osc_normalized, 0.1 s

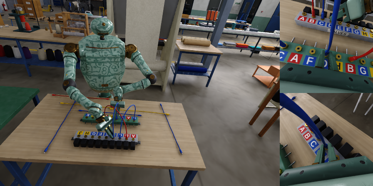R 637 18 58, 46 47 -75, 71 -70 0, 11. L 459 69 56, 70 -17 -69, -24 -97 -1, 11. Base. Camera 1311 -31 870, -79 25 -56, 24 97 9

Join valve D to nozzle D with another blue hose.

[0.000, 0.000, 0.000, 0.000, 0.000, 0.000, 0.48, 0.000, 0.000, 0.000, 0.001, 0.006, 0.002, 0.48, 0.000, 0.000, 0.000]
